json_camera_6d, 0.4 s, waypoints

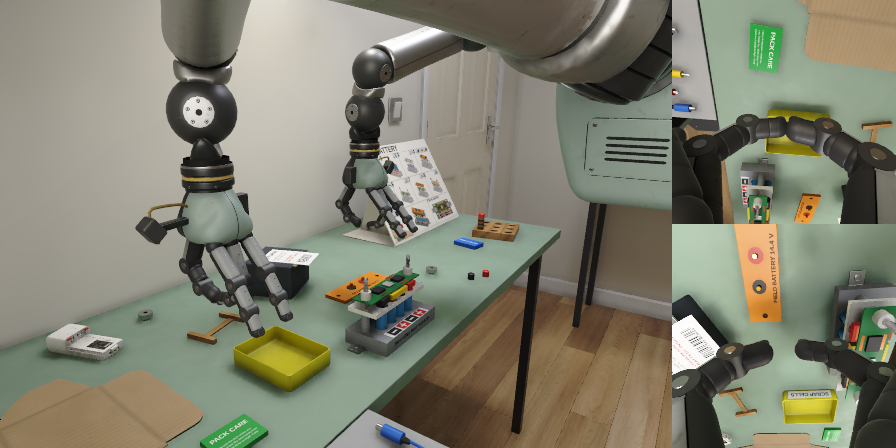R 58 7 971, 1 96 28, 80 16 -58, 16, tips 0 -18 130, 23 102 130, 0 16 131, -23 102 129. L -146 99 586, 2 96 27, -80 -15 58, 0, tips 0 10 129, 23 -91 138, 0 -4 130, -23 -91 138. Base. Camera 428, -1 -96 -27
{"right": {"position": [0.058, 0.007, 0.971], "rotation": [0.604, -0.225, 0.765, 0.797, 0.162, -0.582], "gripper": 0.016, "thumb": [0.000, -0.018, 0.130], "index": [0.023, 0.102, 0.130], "middle": [0.000, 0.016, 0.131], "ring": [-0.023, 0.102, 0.129]}, "left": {"position": [-0.146, 0.099, 0.586], "rotation": [-0.603, 0.221, -0.767, -0.798, -0.149, 0.584], "gripper": 0.000, "thumb": [0.000, 0.010, 0.129], "index": [0.023, -0.091, 0.138], "middle": [0.000, -0.004, 0.130], "ring": [-0.023, -0.091, 0.138]}, "base": [0.000, 0.000, 0.000]}

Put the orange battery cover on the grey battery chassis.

{"right": {"position": [0.057, 0.061, 1.038], "rotation": [0.628, -0.222, 0.746, 0.778, 0.164, -0.607], "gripper": 0.052, "thumb": [0.000, -0.037, 0.133], "index": [0.023, 0.102, 0.129], "middle": [0.000, 0.036, 0.135], "ring": [-0.023, 0.103, 0.129]}, "left": {"position": [-0.146, 0.098, 0.587], "rotation": [-0.603, 0.221, -0.767, -0.798, -0.148, 0.584], "gripper": 0.000, "thumb": [0.000, 0.009, 0.128], "index": [0.023, -0.091, 0.138], "middle": [0.000, -0.002, 0.129], "ring": [-0.023, -0.091, 0.138]}, "base": [0.000, 0.000, 0.000]}
